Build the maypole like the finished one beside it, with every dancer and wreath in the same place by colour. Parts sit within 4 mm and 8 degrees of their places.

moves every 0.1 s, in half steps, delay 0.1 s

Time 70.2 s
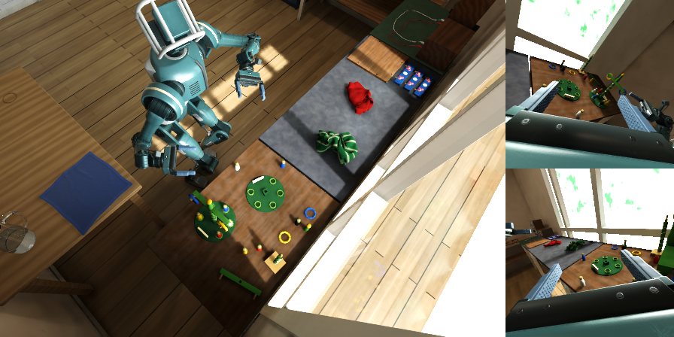C564 R450768389600508507507494400110e370814435 L509754463519515403410463476110e509778583

hold
L503498501
L512492500496498500500
L526484502489494497500e497498506
L542474506484490495500e496494514
L556462510478488494500e495490516
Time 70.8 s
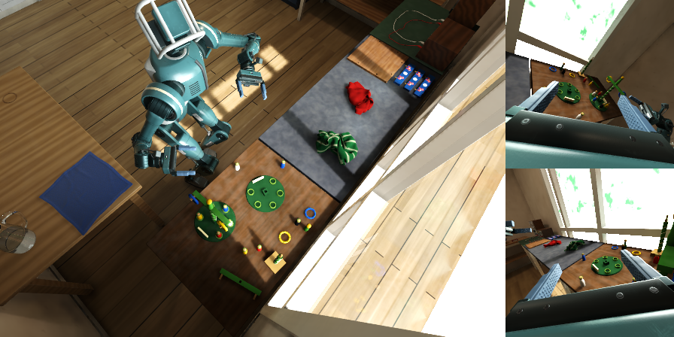C564 R450768389600507507507494400110e370814435 L512752463521512403410463476110e509778583

L567452518474486489500e493492520
L573448526472486486500e489494526
L573446533470490482500e488490527
L568448540471494477500e486488533
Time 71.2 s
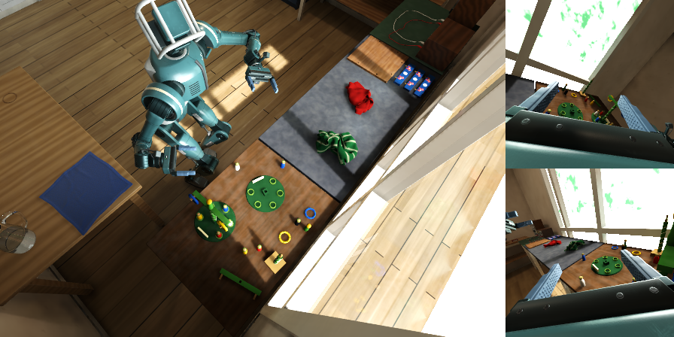C564 R450768389600507507507494400110e370814435 L525742467530492405410465474110e508776588

L557456546477498471500e484488534
L548470551486504467500e481486536
L537488551497510465500e481484536
L530512550508512468500e480484534
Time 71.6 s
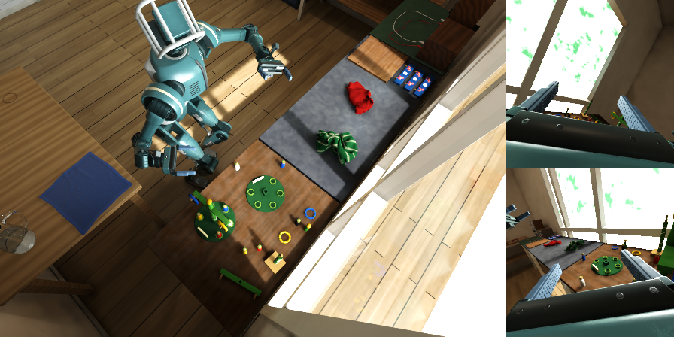C564 R450768389600507507507494400110e370814435 L538733477527470408404480478110e504773596

L525538550521514472500e478482535
L525560555533516477500e477482533
L526584561543514483500e477478533
L531600570550510491500e476480531
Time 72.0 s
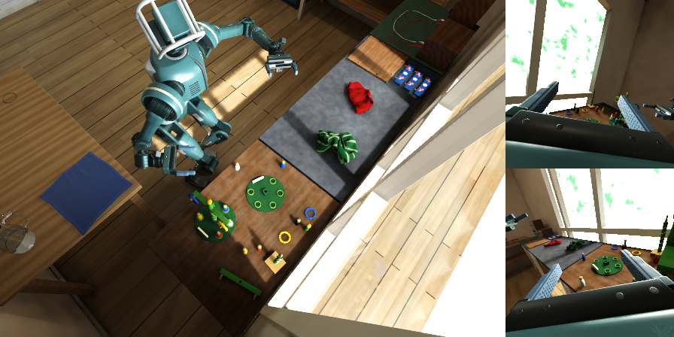C564 R450768389600507507507494400110e370814435 L544740488512479403401503488110e499769603

L532604578554506498500e477480529
L534606586557502505500e479480525
L533600594556498510500e482480521
L530588596550494512500e483484519
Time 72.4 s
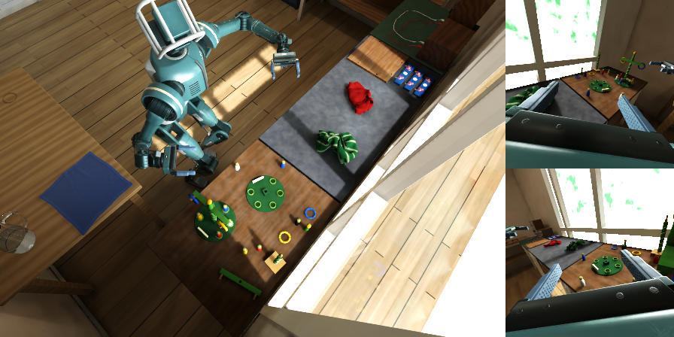C564 R450768389600507507507494400110e370814435 L552762505506519402401509495110e494765610

L524574590545492512500e485488515
L518560579538490511500e490490510
L513542561528492510500
L505526538517494507500
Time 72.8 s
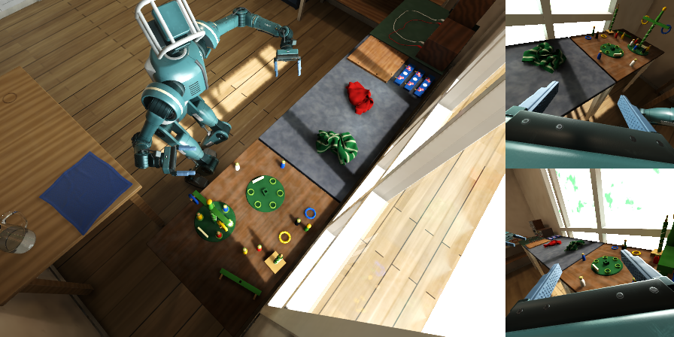C564 R450768389600507507507494400110e370814435 L557779524509551414400502491110e491762613

L502512517
hold
hold
hold
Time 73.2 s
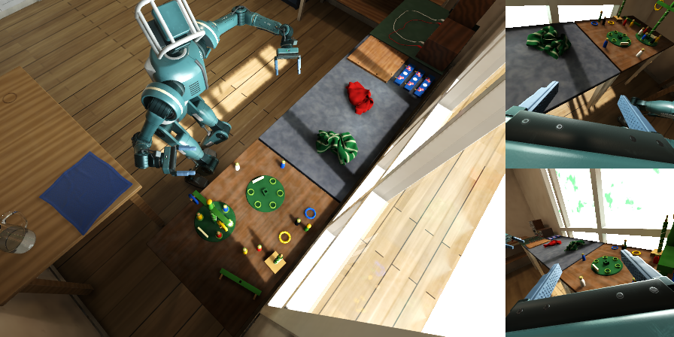C564 R450768389600507507507494400110e370814435 L558782529509557419401500489110e490761614

hold
hold
hold
L500498500
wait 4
R506498499501498502500
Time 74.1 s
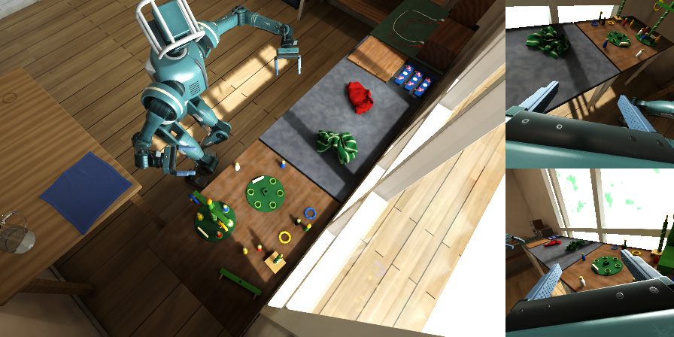C564 R450768389600507507507494400110e370814435 L558782529509557418401500489110e490761614

R514498497502498504500
R524498494501496506500
R532496496502494508500e489484451
R541494496501494511500e485478440
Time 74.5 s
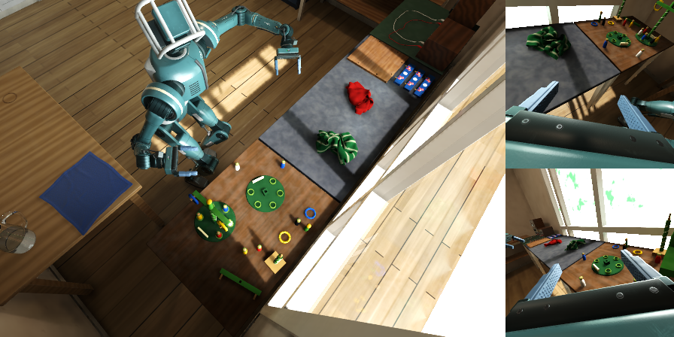C564 R453768388599510508509495401110e370813431 L558782529509557418401500489110e490761614

R548496496502494512500e488472432
R555498500501492515500e490464423
R560502506501492518500e493456417
R565506510501492518500e500450416
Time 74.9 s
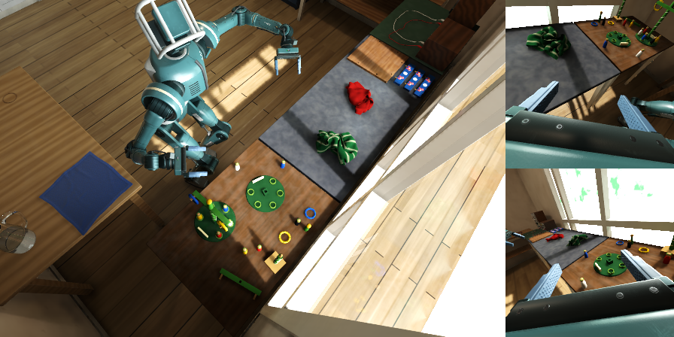C564 R463767388597519514515498401110e367807416 L558782529509557418401500489110e490761614

R565510515500494521500e504444416
R562514518498494522500e508436416
R560520522497494520500e514434422
R556524524497494520500e517432427
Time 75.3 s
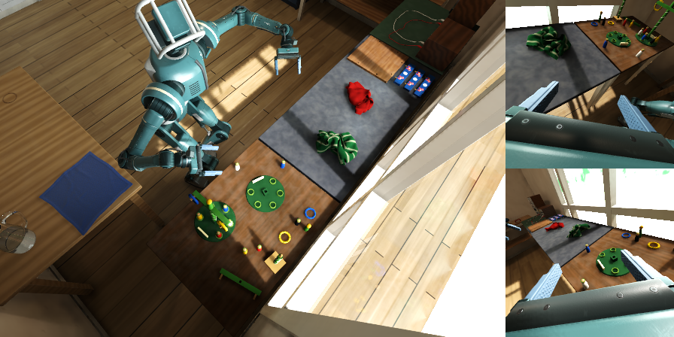C564 R477769391592534520521501402110e368794397 L558782529509557418401500489110e490761614

R550528525495494521500e523430433
R544530526494494519500e527434442
R536530524495496516500e524440453
R528530521494498515500e525446461
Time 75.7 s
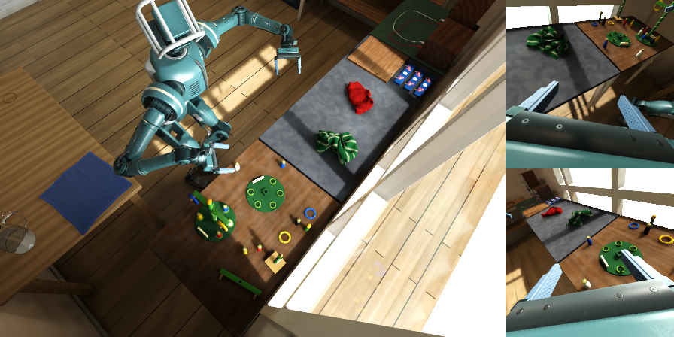C564 R489775396585548523525501403110e373779382 L558782529509557418401500489110e490761614

R521526518495498512500e522454470
R517520514496496509500e517466477
R512516509e513476486
R506508506499500503500
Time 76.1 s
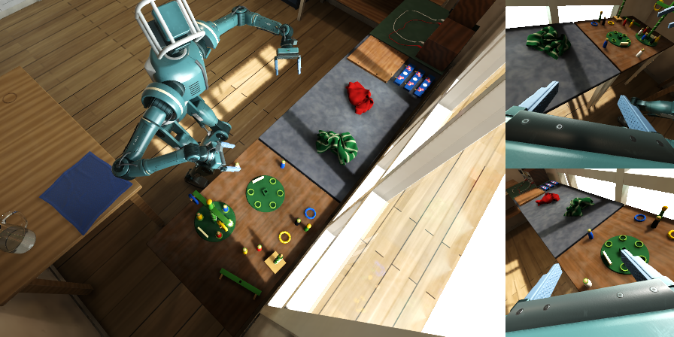C564 R494781401580556523527500404110e378769375 L558782529509557418401500489110e490761614

R501504502
hold
hold
hold
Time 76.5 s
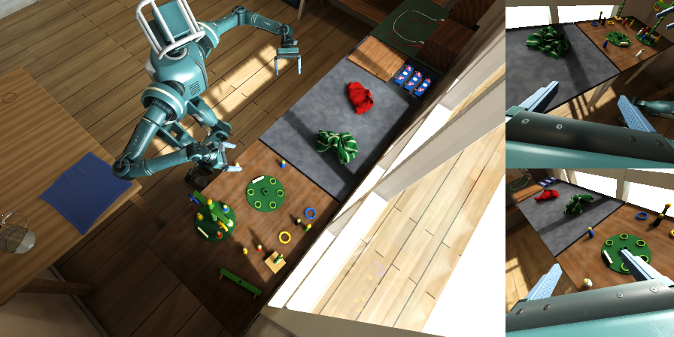C564 R494782401579557523527500404110e379767374 L558782529509557418401500489110e490761614

hold
Re505520504
Re509538509
Re512542509
Re513544511
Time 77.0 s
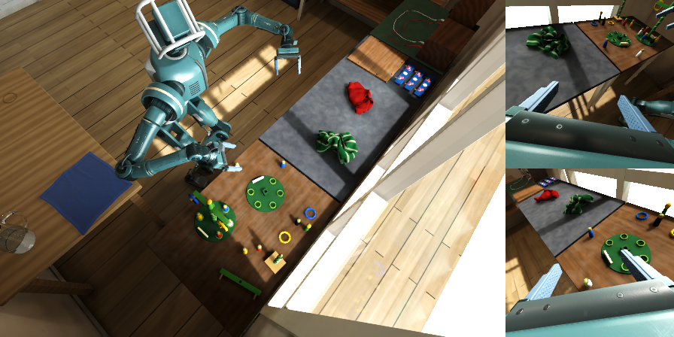C564 R494782401579557523527500404110e380771375 L558782529509557418401500489110e490761614

Re517548514
Re513536511
hold
hold
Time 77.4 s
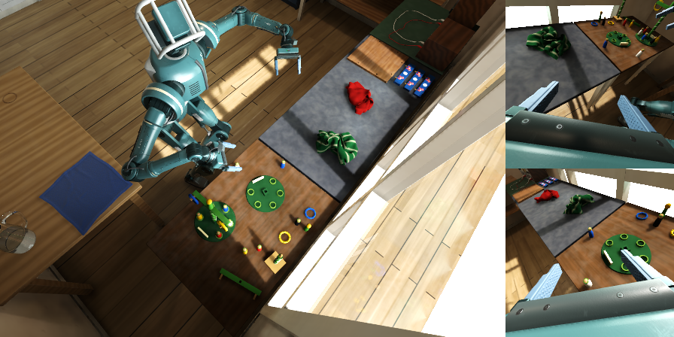C564 R494782401579557523527500404110e383780378 L558782529509557418401500489110e490761614

R517512507499502503460
R536522512499504503460
R545524512499504503460e533436464
R542524511499506503460e536436466
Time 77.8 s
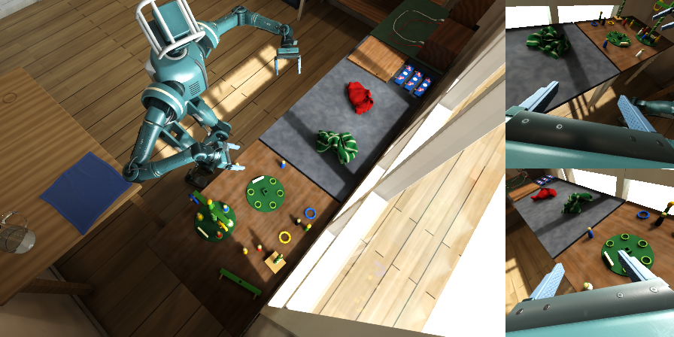C564 R499785403578558521526500403095e386776375 L558782529509557418401500489110e490761614

R541526507499506503460e542478481
R549530510500508504464e563550502
R566540516499510507500e590594519
R579546523498510508500
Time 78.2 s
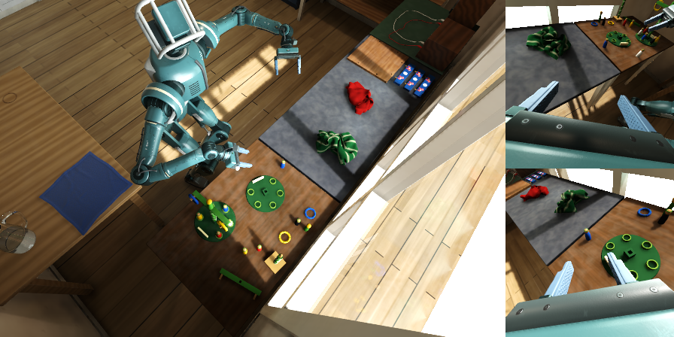C564 R508790405578561517521501402064e396774371 L558782529509557418401500489110e490761614

R584550525498512508500e607568533
R581548524498512508500e597552536
R578546521498512508500e588544541
R572544520498512505500
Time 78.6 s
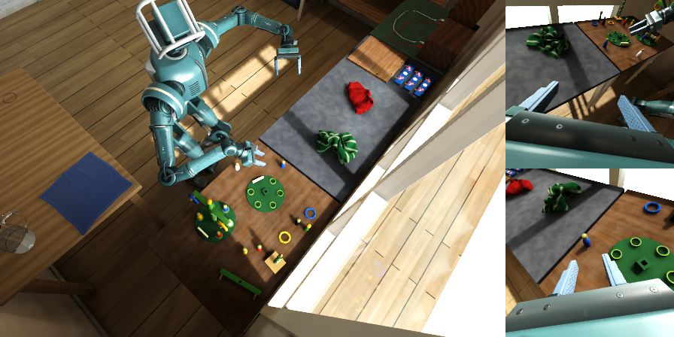C564 R528802410574566509512500401046e419790378 L558782529509557418401500489110e490761614

R561538517498510505500
R551532513500506504500
R540526510499504503500
R529520507498504501500
